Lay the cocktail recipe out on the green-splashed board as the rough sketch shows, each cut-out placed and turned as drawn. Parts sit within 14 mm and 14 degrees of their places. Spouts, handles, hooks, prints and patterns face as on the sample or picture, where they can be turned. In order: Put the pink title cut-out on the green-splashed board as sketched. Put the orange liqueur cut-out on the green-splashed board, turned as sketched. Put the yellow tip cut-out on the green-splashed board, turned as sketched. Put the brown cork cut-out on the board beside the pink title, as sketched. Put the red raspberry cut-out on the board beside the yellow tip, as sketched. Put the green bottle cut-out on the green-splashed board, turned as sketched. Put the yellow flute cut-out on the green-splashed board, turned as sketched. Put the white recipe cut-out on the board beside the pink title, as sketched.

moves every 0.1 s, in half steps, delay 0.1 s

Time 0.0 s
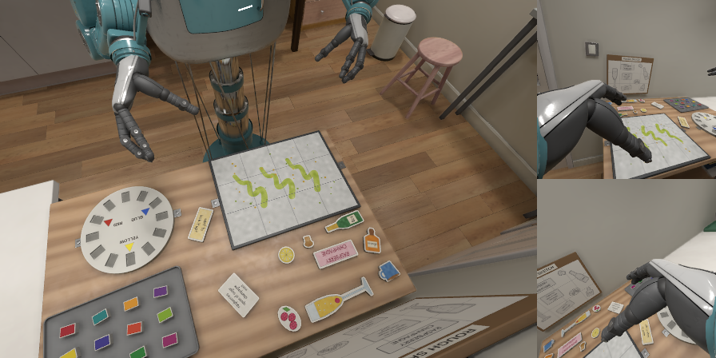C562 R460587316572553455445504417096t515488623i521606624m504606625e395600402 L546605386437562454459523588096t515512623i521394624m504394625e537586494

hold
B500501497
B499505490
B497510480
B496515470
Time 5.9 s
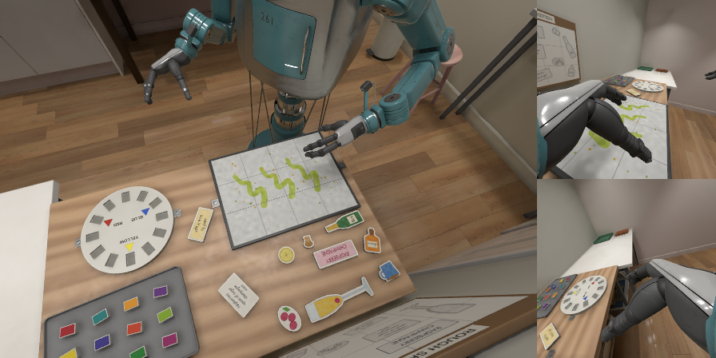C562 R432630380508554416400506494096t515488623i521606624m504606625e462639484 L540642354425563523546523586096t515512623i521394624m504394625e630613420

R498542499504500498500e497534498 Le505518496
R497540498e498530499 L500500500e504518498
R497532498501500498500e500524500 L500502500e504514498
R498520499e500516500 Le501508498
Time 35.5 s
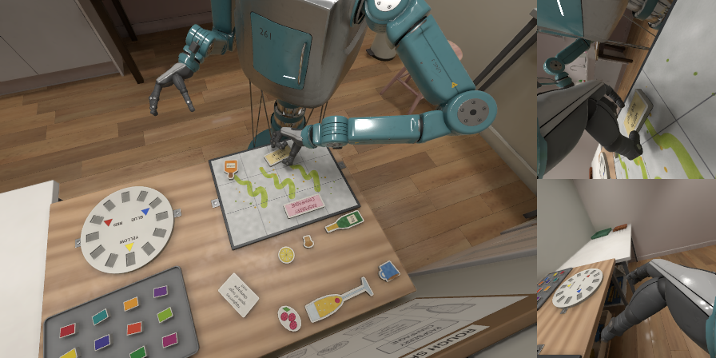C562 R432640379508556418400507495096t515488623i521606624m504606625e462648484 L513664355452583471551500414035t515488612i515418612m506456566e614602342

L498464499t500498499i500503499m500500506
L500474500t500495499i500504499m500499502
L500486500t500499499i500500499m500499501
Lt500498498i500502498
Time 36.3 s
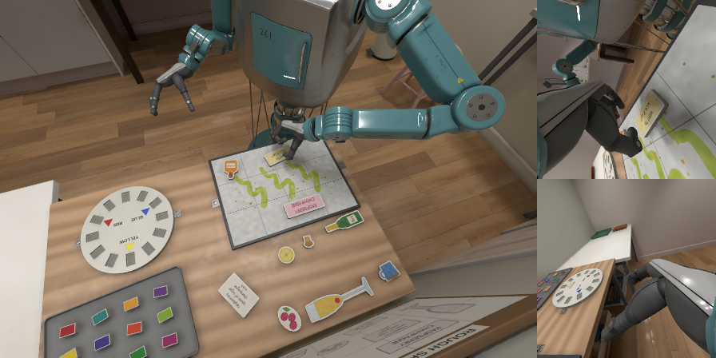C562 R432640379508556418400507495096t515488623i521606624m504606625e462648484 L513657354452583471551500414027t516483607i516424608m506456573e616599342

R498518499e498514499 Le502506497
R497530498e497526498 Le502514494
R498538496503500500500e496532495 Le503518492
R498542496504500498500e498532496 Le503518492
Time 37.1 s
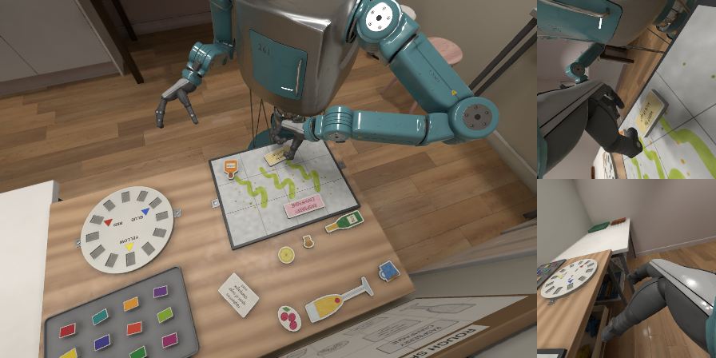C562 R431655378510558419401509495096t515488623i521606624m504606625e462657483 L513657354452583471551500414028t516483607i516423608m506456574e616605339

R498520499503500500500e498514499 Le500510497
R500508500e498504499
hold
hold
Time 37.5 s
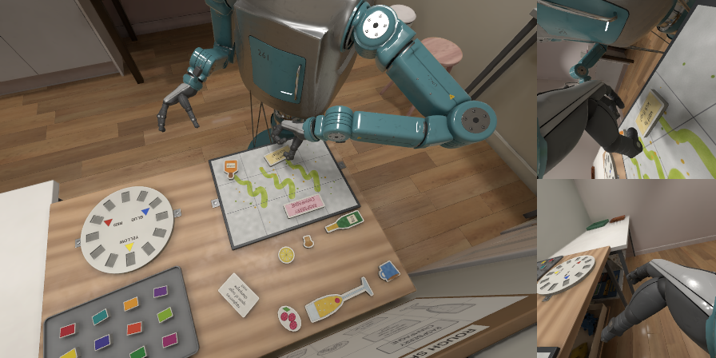C562 R431658378510559420401509495096t515488623i521606624m504606625e462661483 L513657354452583471551500414028t516483607i516423608m506456574e617607339

L501502496
L508502481500504500500
L515502458500508500500
L521504438500512500500
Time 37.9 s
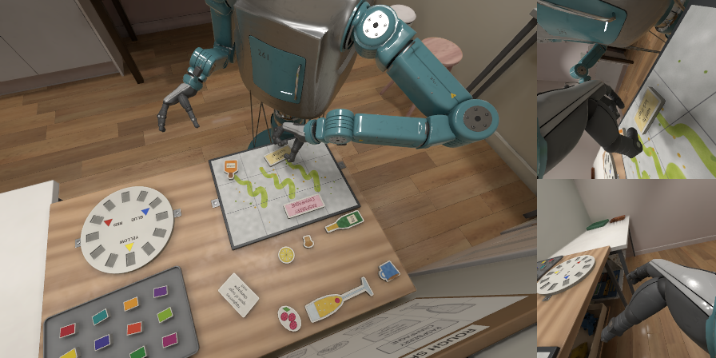C562 R431658378510559420401509495096t515488623i521606624m504606625e462661483 L514657352452583472550500413028t516483607i516423608m506456574e617607339

L526504421500514500500
L529502411500514500500
L531500408500514500500
L532500406500514500500
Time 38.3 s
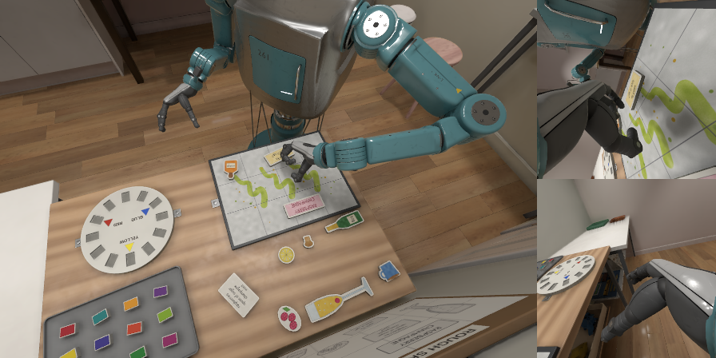C562 R431659378510559420401509495096t515488623i521606624m504606625e462661483 L520658334449583477541500409028t516483607i516423608m506456574e619604340

L531500405497514500500
L531500405497512500500
L530500406498512499500
L531502405498514499500
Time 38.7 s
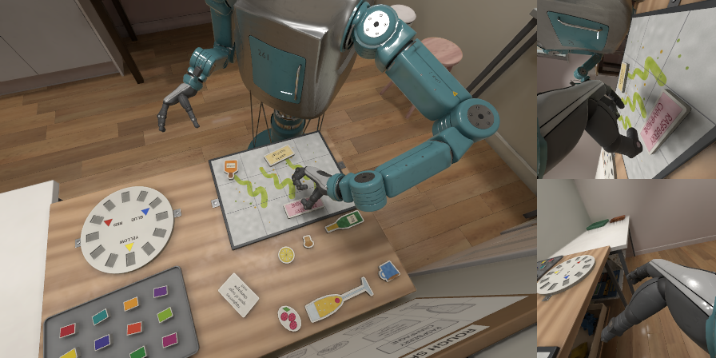C562 R431659378510559420401509495096t515488623i521606624m504606625e462661483 L527657314447583482532500405028t516483607i516423608m506456574e616605337

L531502405500514500500e452510470
L530506409500512500500
L529512414498512499500
L522518429497510498500
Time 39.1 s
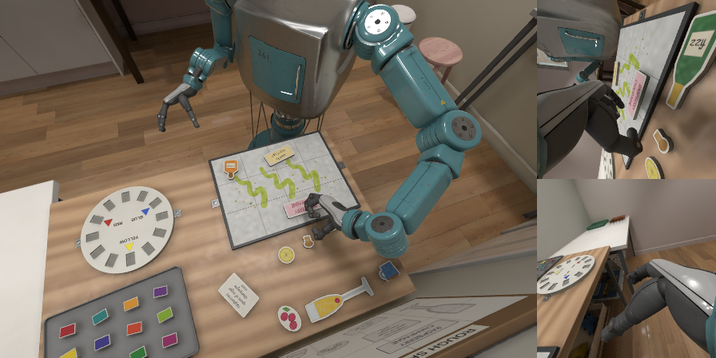C562 R431659378510559420401509495096t515488623i521606624m504606625e462661483 L533658295444582488522500402028t516483607i516423608m506456574e606608331

L516518447498508496500
L509512472
L503506490
hold
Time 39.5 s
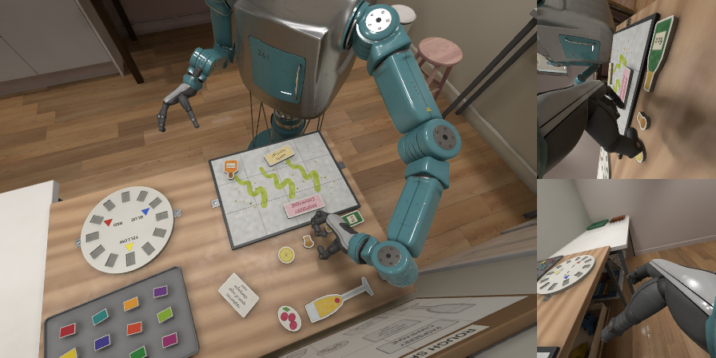C562 R431659378510559420401509495096t515488623i521606624m504606625e462661483 L536661286445583491516500401028t516483607i516423608m506456574e595610327

hold
L491514498
L484526495
L481532495500498500500
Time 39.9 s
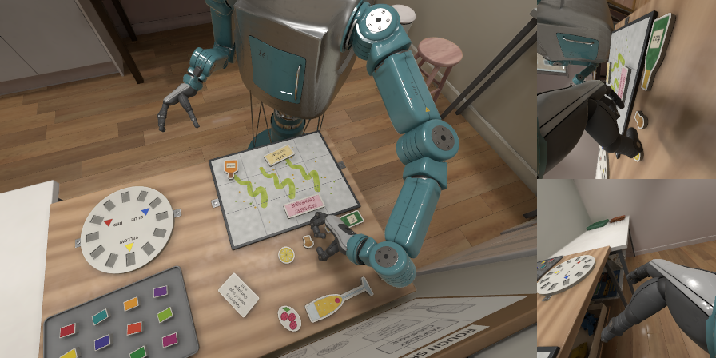C562 R431658378510559420401509495096t515488623i521606624m504606625e462661483 L535663285445583490517499401028t516483607i516423608m506456574e594610327

L484532495
L491528495
L496524499t500498500i500503500
L498516499t501495500i501505500
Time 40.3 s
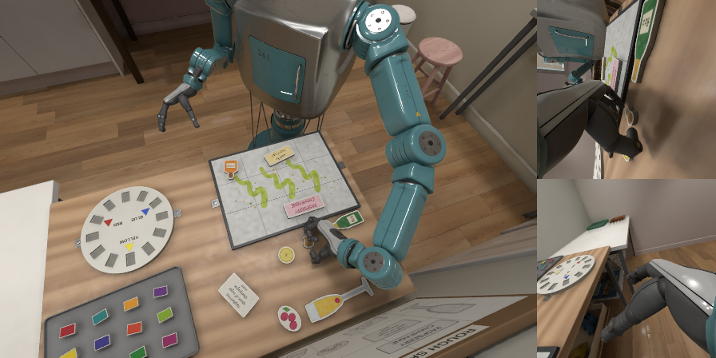C562 R431659378510559420401509495096t515488623i521606624m504606625e462661483 L533669284445583490517499402028t516483607i516423608m506456574e589613326

L498508499i501505500
L500504500t501496500i501505500
L500504500i500505500
Lt500498500i500505500
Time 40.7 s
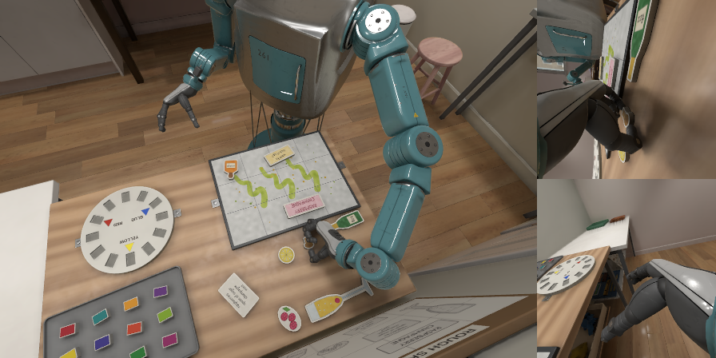C562 R431659378510559420401509495096t515488623i521606624m504606625e462661483 L532671284445583490517499402021t517478607i517429608m506456574e588614326

Li500505500
Lt500501500i500502500
Lt500499499i500503499m500500498
L500496500t500496498i501505498m500500497
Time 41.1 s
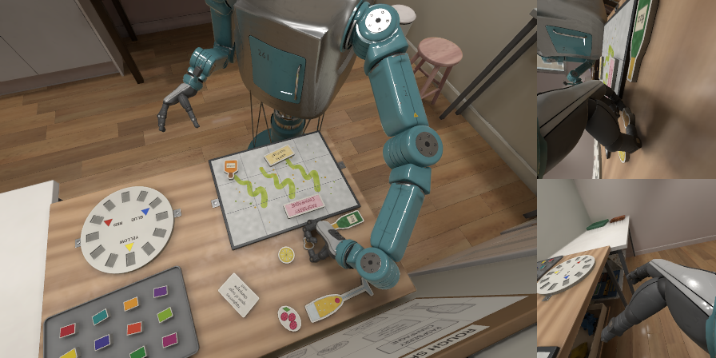C562 R431659378510559420401509495096t515488623i521606624m504606625e462661483 L532671284445583490517499402019t516478607i517432608m506456574e588614326

L500486500m500500497
L500474500t501495499i501505499m500500497
L500470500t500498499i500504499m500500497
L500480500t500499500m500500497
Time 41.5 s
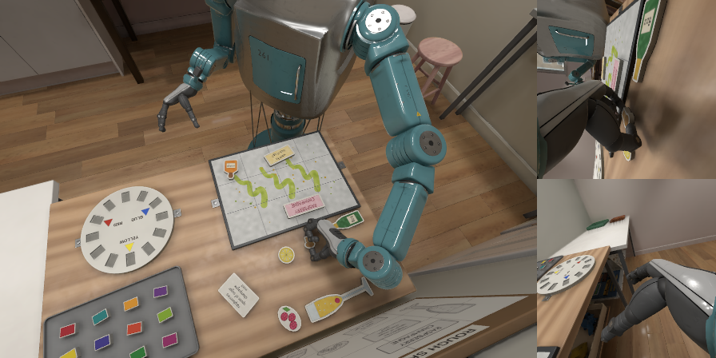C562 R431659378510559420401509495096t515488623i521606624m504606625e462661483 L532667284445583489518499402017t517477606i517432608m506456570e589613326

Lm500500497
hold
hold
L493486502500488500500
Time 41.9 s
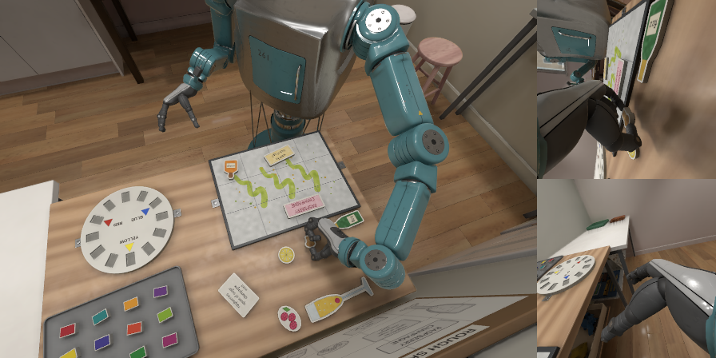C562 R431659378510559420401509495096t515488623i521606624m504606625e462661483 L532665284445583490518499402017t517477607i517432608m506456567e590612326

L484470508500476500500e545486510
L477466513500468500500e555484514
L472472516500464500500e552488518
L468484518500464503500t500498499m500500499e545492520
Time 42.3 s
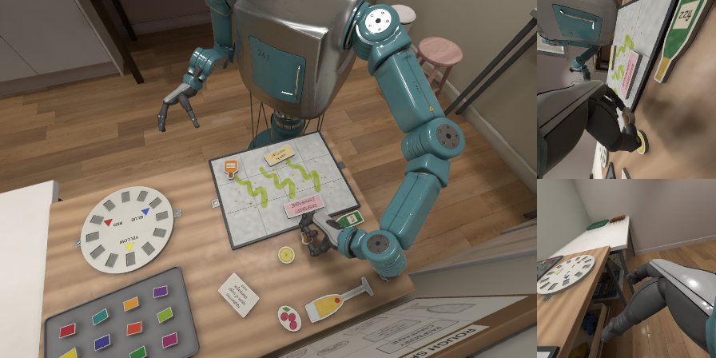C562 R431659378510559420401509495096t515488623i521606624m504606625e462661483 L529660286448583479535499406017t517477607i517432608m506456567e597610328

L467494520500462503500
L464498520500462500500
L465500519500462500500t500497499i501505499m500500499
L465502519500462500500t500499499i501504499
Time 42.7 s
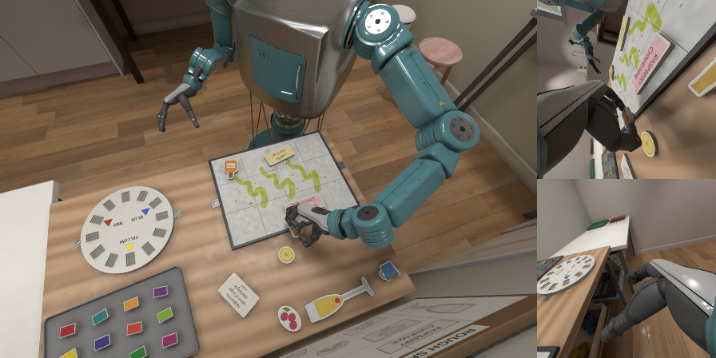C562 R431659378510559420401509495096t515488623i521606624m504606625e462661483 L521658289456583465560499420017t517476607i517432608m506456566e605609331

L465502519500462500500
L464500517500462500500t499499499m500500501
L464500517502462501500
L467502517502462501500
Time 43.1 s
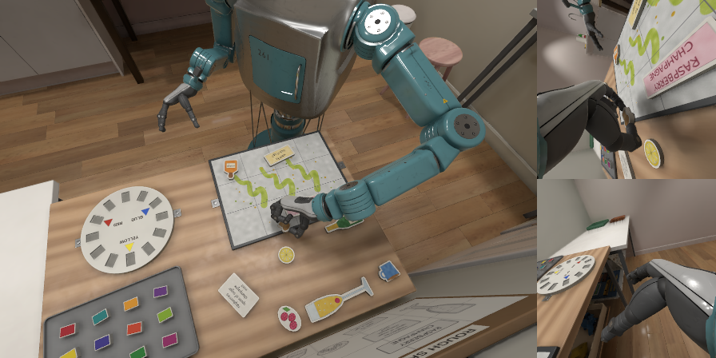C562 R431659378510559420401509495096t515488623i521606624m504606625e462661483 L514659293468583454580498440017t517477607i517432608m506456566e608608333

L468506515500462500500
L472512514500462500500
L476520512499464502500
L484526508499472502500
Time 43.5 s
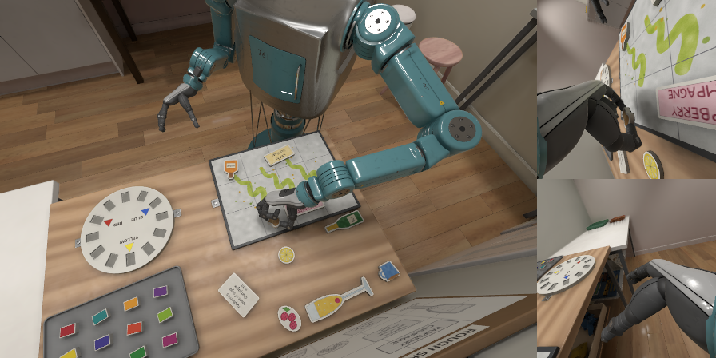C562 R431659378510559420401509495096t515488623i521606624m504606625e462661483 L508661296481583447593499464017t517477607i517432608m506456566e607608332

L489528504502482501500
L494528501500490500500
L498524499
L501516498
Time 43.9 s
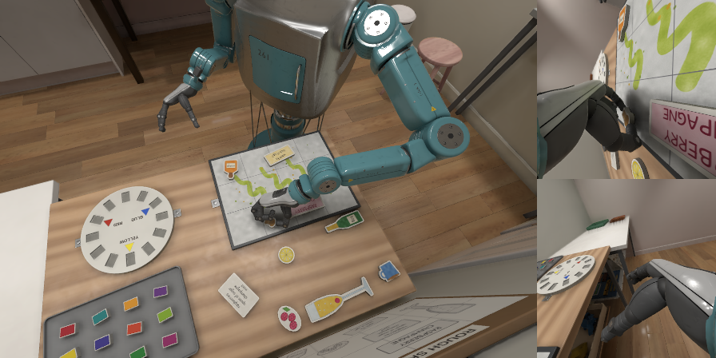C562 R431659378510559420401509495096t515488623i521606624m504606625e462661483 L506667297487583445597499476017t517477607i517432608m506456566e604613332

L503510500
L500504500
hold
Lt500498499
Lt500497499i500505499m500500499
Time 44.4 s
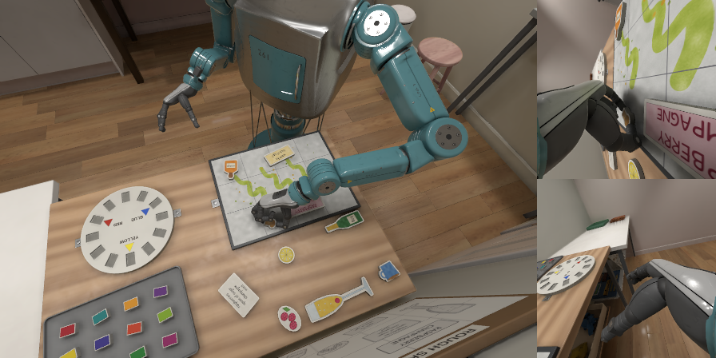C562 R431659378510559420401509495096t515488623i521606624m504606625e462661483 L506668296487582445597499476017t517477607i517432608m506456566e604614332

Li500504499
L500502500t500499500i500501500
Lt500501500i500499500m500500501
Lt500502500m500500501
Lt500503500i500498500
L500500500t500503500i500497500
L500498500t498506500i499492500m500500501
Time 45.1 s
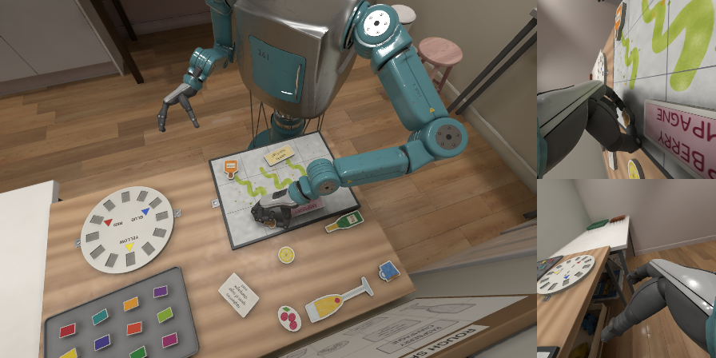C562 R431659378510559420401509495096t515488623i521606624m504606625e462661483 L506668296487583445597499476020t517478607i517431607m506456566e604614332

L500486500t499505500i499491500m500501504
L500472497500498500500t500502500i499494500m500500506
L501462486500490500500i500499500m500500506
L504460472500480500500t499503502i499498502
